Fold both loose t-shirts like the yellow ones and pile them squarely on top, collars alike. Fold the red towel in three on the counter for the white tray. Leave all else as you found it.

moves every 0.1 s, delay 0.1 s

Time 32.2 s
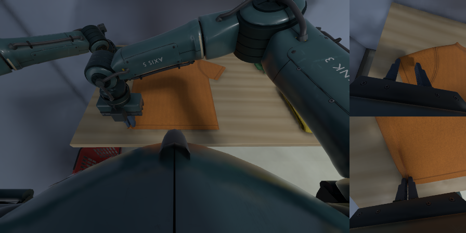C556 R463599310500600500600500501004e535524311 L438594389500580560600500501039e394536297 E500555

R503503500
R503503500
R503503500500500500490
hold
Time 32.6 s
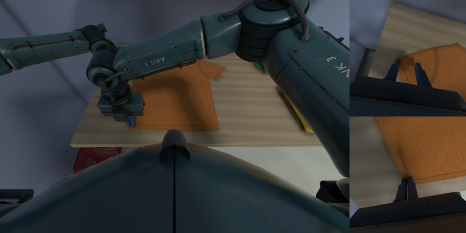C556 R464599310500600500600500501004e536524311 L438594389500580560600500501039e394536297 E500555

hold
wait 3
L501502501
L501503501
L501504500
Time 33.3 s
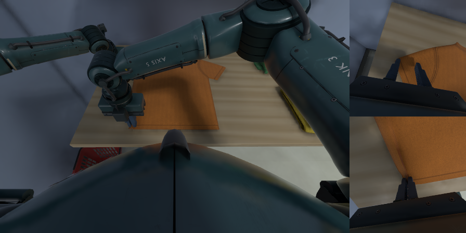C556 R464599310500600500600500501003e537524311 L438595389500580560600500501039e394536297 E500555

L500503500
L501504500
hold
L501502500
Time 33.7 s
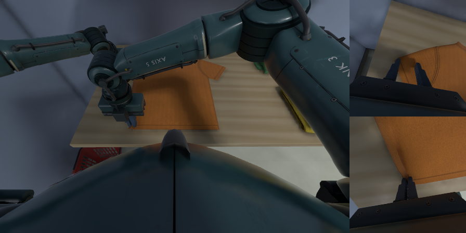C556 R464599310500600500600500501003e537524311 L439596389500580560600500501039e394537297 E500555

L500501500
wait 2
L500501500
L500502500
L500503500
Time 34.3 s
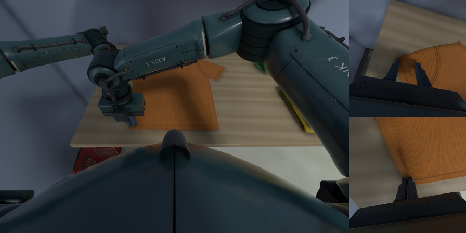C556 R464599310500600500600500501003e537524311 L439597389500580560600500501039e394537297 E500555

L500504500
L500504500500500501497
L500504500
L500505500
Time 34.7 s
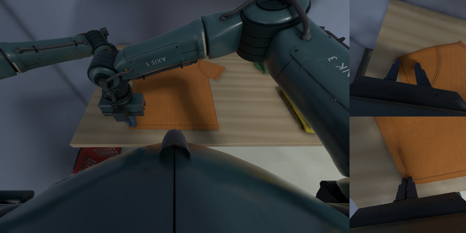C556 R464599310500600500600500501003e537524311 L439598389499579561600501501037e395538297 E500555

hold
L500505500499500499496
L501505500
L501505500499500500495
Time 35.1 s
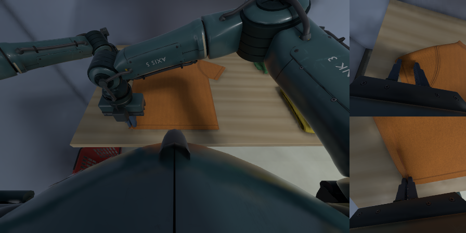C556 R464599310500600500600500501003e537524312 L439598389500579561600500501033e395538297 E500555

L502505500
L502505500499500500496
L502504500
L502505499499500500496
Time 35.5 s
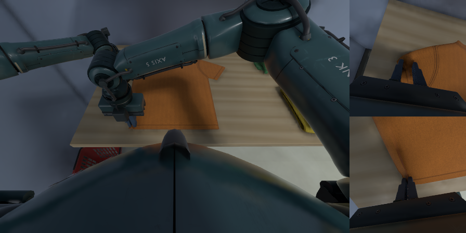C556 R464599310500600500600500501003e537524312 L440598389499579561600500500024e395538298 E500555

L503505499
L502504500499500500495
L503505500
L502505500499500500496
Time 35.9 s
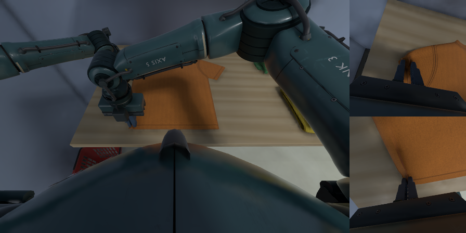C556 R464599310500600500600500501003e537524312 L441598389499579561600501500015e396538298 E500555

L502504500
L502504500499500500497
hold
L502505499499500500497
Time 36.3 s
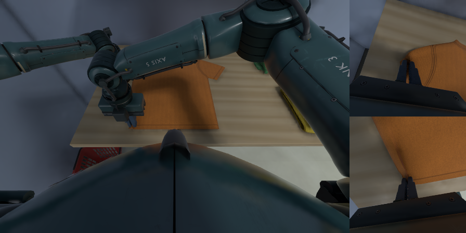C556 R464599310500600500600500501003e537524311 L441598389499580561600501500008e396538299 E500555

L503505499
hold
L503504500
hold
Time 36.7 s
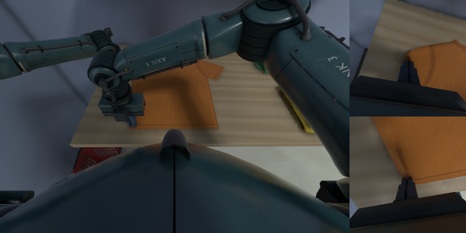C556 R464599310500600500600500501003e537524312 L442598389499580561600501500003e396538299 E500555

L502505500
hold
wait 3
R501502500 L501501499500500500500
R501501500499500501500 L503497499
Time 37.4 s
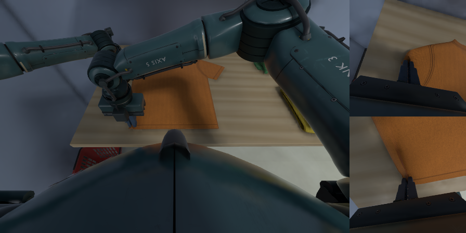C556 R464599310500600500600500501003e537524312 L443598389499580561600501500003e397538299 E500555

R502498500499500503500 L505490500501500500500
R503496500500500505500 L507484500502500500500
R503494500500500506500 L509481500503500501500
R502493500500500506500 L510481500503500501500
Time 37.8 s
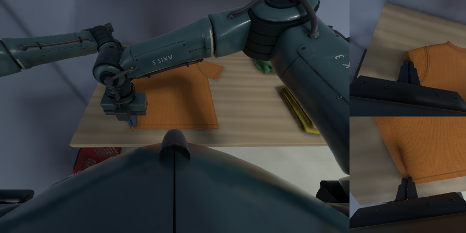C556 R465598310495600500600505501003e540524312 L445593389499578562600501501003e397537299 E500555

R503494500500500506500 L512482500503500501500
R503495500500500506500 L513484500502500502500
R504495500500500506500 L515487500502500502500e509492506
R505496500500500506500 L517488500502500502500e511490507
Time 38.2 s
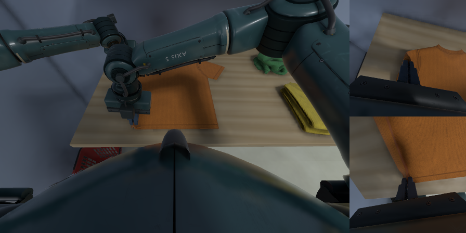C556 R466595310486599500599514501003e546523313 L450585389497576565600503500003e399534300 E500555

R506496500499500506500 L518489500502500502500
R507497500499500505500 L520490500502500502500
R507497500500500505500 L521490500502500503500
R507497500500500506500 L522491500502500503500
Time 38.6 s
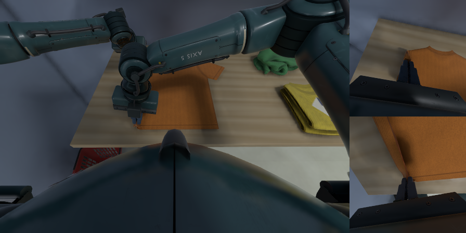C556 R469594310478598499598522501003e553524314 L458581389495574567600506501003e403531303 E500555

R508497500500500506500 L523493500
R508498500500500506500 L523495500501500502500
R507499500500500506500 L522496500501500503500
R507499500500500506500 L522498500500500503500
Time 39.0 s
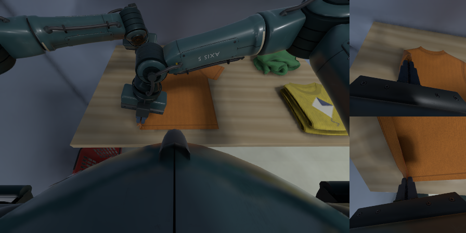C556 R472593310470595499595530501003e561524314 L468578389492572569599510501003e411530307 E500555

R507500501500500506500 L521501500500500503500e520497507
R507501501500500507500 L522503500500500503500e522497507
R508502500500500507500 L521504500499500503500
R508502500500500507500 L522506500499500503500
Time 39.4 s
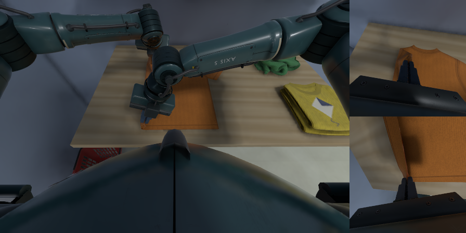C556 R475593310460592499592540501003e569527313 L478579389489572569599514501003e420530310 E500555

R508502500500500507500 L522508500499500502500
R507502500500500507500 L521509500499500502500
R507503500500500507500 L520509500499500503500
R507503500500500507500 L519510500499500503500
